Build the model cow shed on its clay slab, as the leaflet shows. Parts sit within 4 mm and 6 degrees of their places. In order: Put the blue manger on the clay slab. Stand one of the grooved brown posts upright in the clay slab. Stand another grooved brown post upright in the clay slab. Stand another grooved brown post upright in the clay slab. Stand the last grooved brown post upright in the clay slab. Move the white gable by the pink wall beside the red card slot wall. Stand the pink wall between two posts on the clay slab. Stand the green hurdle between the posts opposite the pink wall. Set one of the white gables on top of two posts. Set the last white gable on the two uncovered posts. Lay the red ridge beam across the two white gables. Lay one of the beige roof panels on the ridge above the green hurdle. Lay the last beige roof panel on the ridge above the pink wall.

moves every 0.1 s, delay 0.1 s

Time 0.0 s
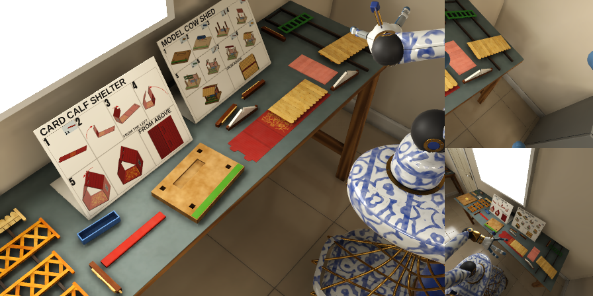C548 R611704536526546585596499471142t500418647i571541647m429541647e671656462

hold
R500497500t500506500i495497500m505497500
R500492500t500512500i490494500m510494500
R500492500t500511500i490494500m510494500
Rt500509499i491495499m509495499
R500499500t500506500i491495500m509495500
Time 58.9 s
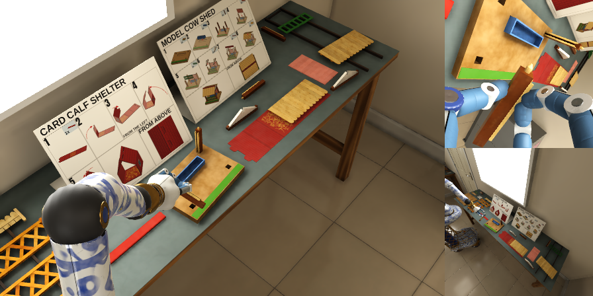C548 R472765452531566568551428547011t500480645i505509641m494509641e445658360

R515497520525520514500
R514497519526518515500
R514498519527517515500
R515499519527516515500
R515500520528514515500
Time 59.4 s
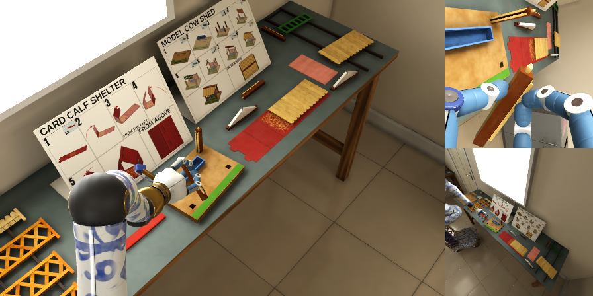C548 R480762463543542580577436492011t500480645i505509641m494509641e451666371

R515501520529512515500
R516504519529511515500
R515507518528509515500
R513509516525507514500
R509511513522505512500e512533521
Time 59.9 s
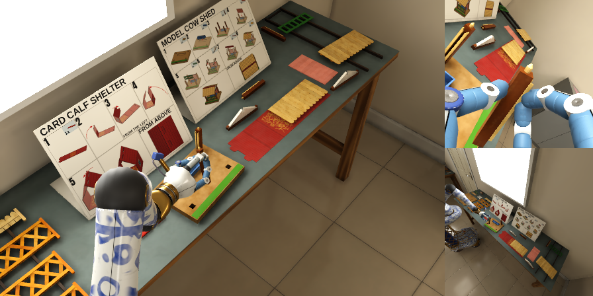C548 R489763474555514583583474450011t500480645i505509641m494509641e456681386

R507513508516503508500
R504514505511502505500
R502509502
R500504501502500501500
hold
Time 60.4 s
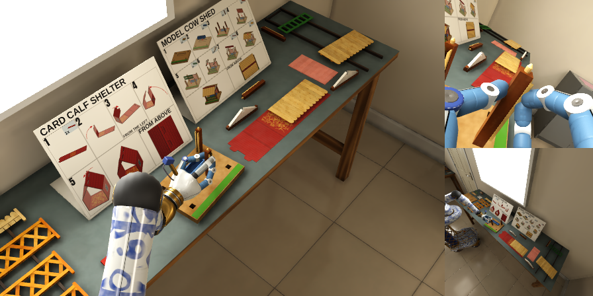C548 R492769478559500581581500441011t500480645i505509641m494509641e460694394

hold
R500500500
R500502500
R500504500499499500500
R500505501
R500505501499498500500
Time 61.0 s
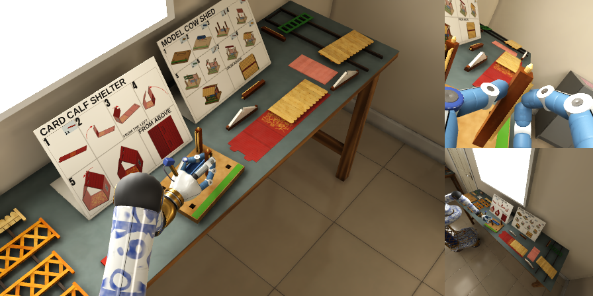C548 R492770478558500582582500442011t500480645i505509641m494509641e460695394

R500505501
R500505500499499500500
R500505500498499500500
R500505500
R500505500499499500500
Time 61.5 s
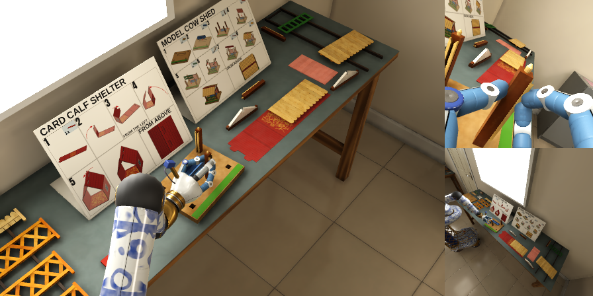C548 R492773479556502583583499444011t500480645i505509641m494509641e461696395

R500505501
R500505500
R500505500
R500505500
R500505500
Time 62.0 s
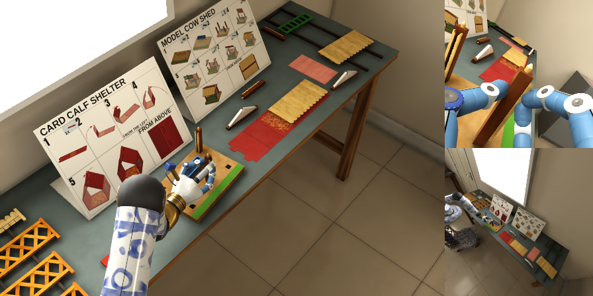C548 R492775479555503583583498445011t500480645i505509641m494509641e461698396

R500506500
R500499500
hold
hold
hold
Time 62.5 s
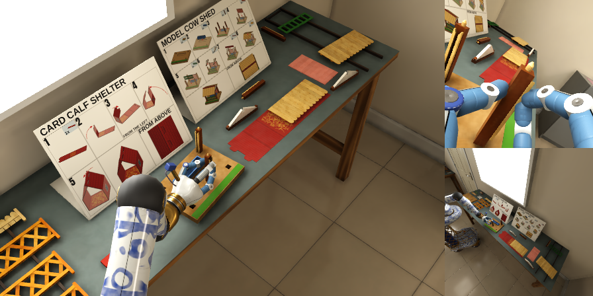C548 R492776479555503583583498445011t500480645i506509641m495509641e461698396

hold
hold
Rt500511495i493493495m507493495
Rt500499500i499500500m501500500
Ri501500500m499500500
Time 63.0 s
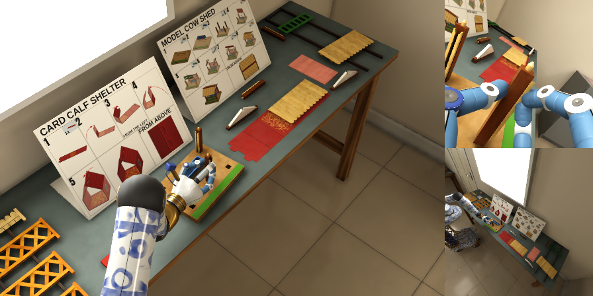C548 R492776479555503583583498445013t500479646i506509642m494509642e461698396

Rt500499500i501501500m499501500
Rt500499500i502501500m499501500
Rt500498500i502501500m498501500
hold
Ri502501500m498501500
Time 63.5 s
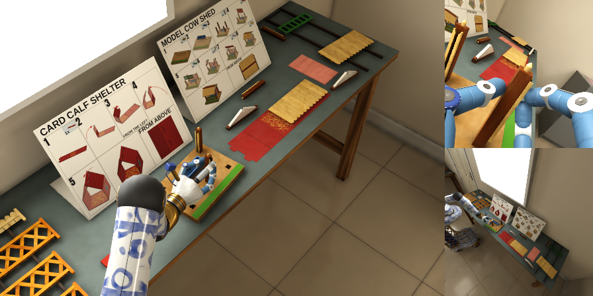C548 R492776479555503583583498445018t500476646i508511642m492510642e461698396

Ri508502502m492502502
Ri510502504m490502504
R498500496500499500500t500497501i512503504m488503504
R494500491501496500500
R495499489501491500500i505501501m494501501
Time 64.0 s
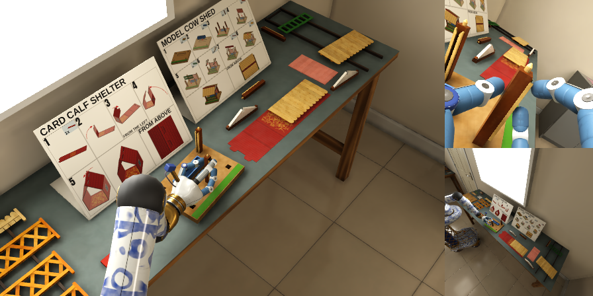C548 R491776478554503584584499446033t500474646i520513646m480513646e461698396

R500499491501485500500
R505499494501478500500i502500500
R508499495500473501500
R509498497500470501500
R510498499500468500500
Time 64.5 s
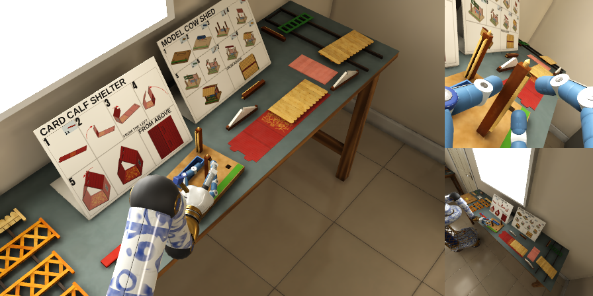C548 R491775474523502597597500477039t500472647i524514646m476514646e468695393

R511499501500466499500
R511499502499466499500
R511500503499467500500
R511499504499467500500
R510499505500467499500
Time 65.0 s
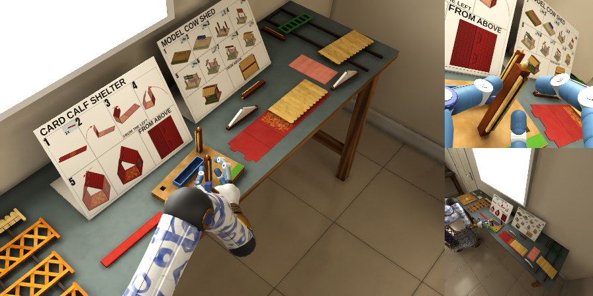C548 R495775475466503594594501534039t500472647i524514646m476514646e484701390

R509499505500468499500
R507500505499472499500
R506500505499477499500
R504499504500482500500
R503499503501487500500
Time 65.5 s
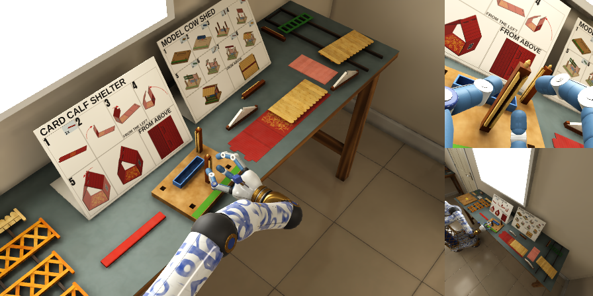C548 R497775477425504566566502575039t500472647i524514646m476514646e496723390

R502499502501493500500
R500499501501497500500
hold
hold
hold
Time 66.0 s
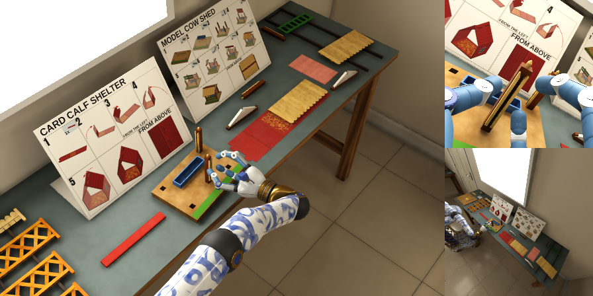C548 R497775478418504558558502582039t500472647i524514646m476514646e499736388

hold
R500498500
R500498501
hold
R500500500
hold
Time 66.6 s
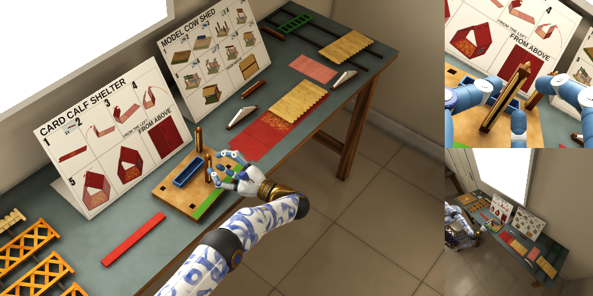C548 R497775478419504558558501581039t500472647i524514646m476514646e499736388

hold
R495500503500502500500
R490500506500503500500t500503500i498499500m502499500
R487500507499503500500t500509500i494496500m507496500
R488500507499503500500t500512500i491495500m510494500
R492501504t500506500i490495500m510495500
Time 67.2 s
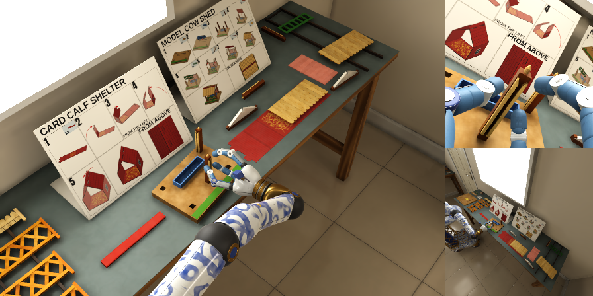C548 R494775480420504561561502580034t500476647i522513646m478512647e496731390

Rt500505500i496498500m505498500
Rt500500499i496497500m499500499
Rt500510495i492494495m509493494
Rt500518490i482488488m520487487
Rt500524487i476485482m526484482
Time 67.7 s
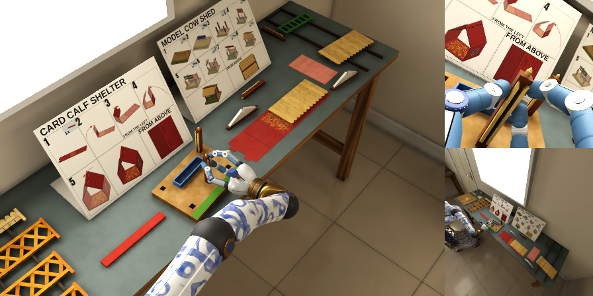C548 R492775481422504562562502578017t500482647i513509646m486509646e495729391

Rt500524487
Rt500524486
Rt500523487
hold
hold
R500491500500502500500
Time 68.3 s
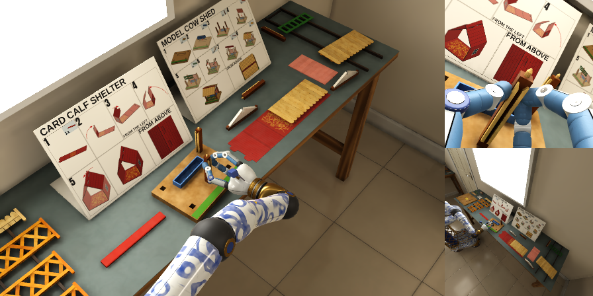C548 R492775481422504562562502578008t500484646i506508642m495508642e495729391

R500482500500504500500
R500480500500511500500
R500485501500518500500
R501486503500524500500
R503486505500528500500
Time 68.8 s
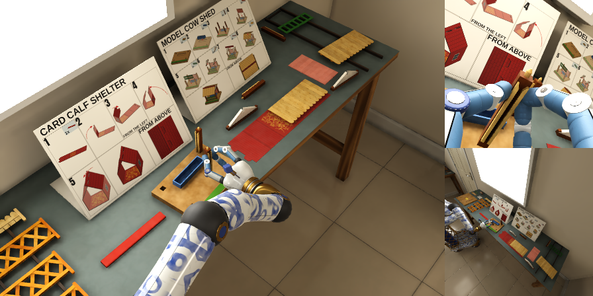C548 R493768482435504576576502565008t500484646i506508642m495508642e491714391

R505488507499530500500
R507491509499532499500e473465496
R508494510499532499500
R508496511500532500500
R509497512500533500500
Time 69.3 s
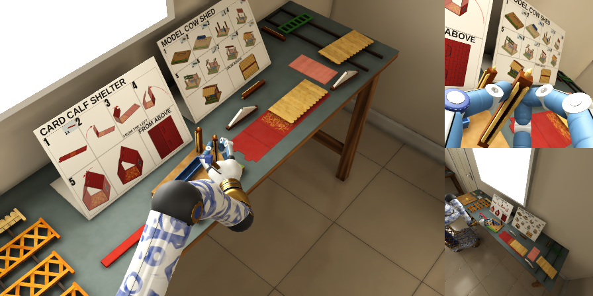C548 R498762486485505599599501515008t500484646i506508642m495508642e479693388

R509499512500533500500
R508503512500532500500
R507506511501531500500
R505509508501527500500
R502510505501522500500
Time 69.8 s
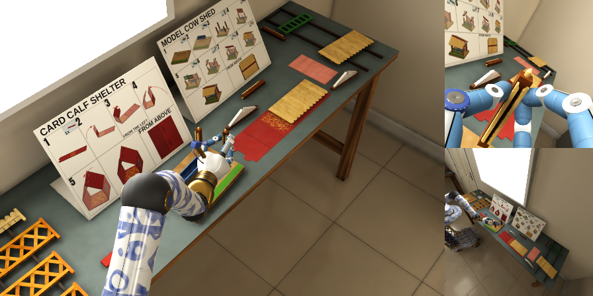C548 R504763492539504592592500461008t500484646i506508642m495508642e464691392

R501509503501517500500
R500508502501512500500e484513508
R500505501501507500500
hold
hold
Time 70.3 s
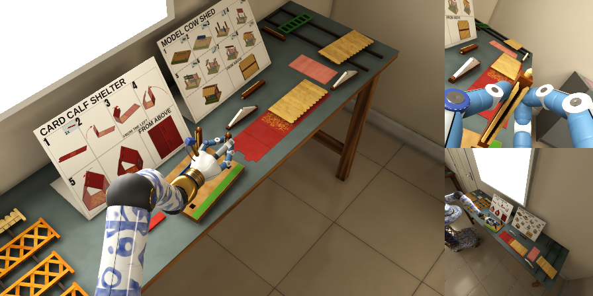C548 R505767492558503581581500442008t500484646i506508642m495508642e456698396

hold
hold
R500502500500499500500
R500504500
R500506500500499501500
R500506500501498501500
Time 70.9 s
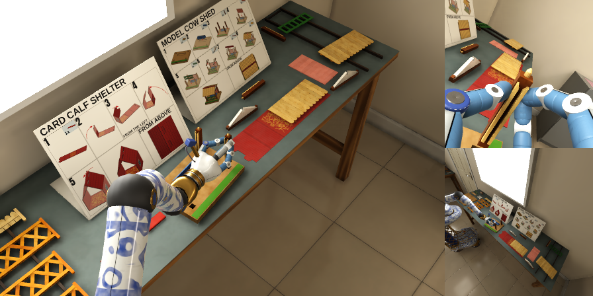C548 R505769493558503582582500442008t500484646i506508642m495508642e456699397

R501505500
R501505500500498500500
R500505500
R500506500500498500500
R501506500
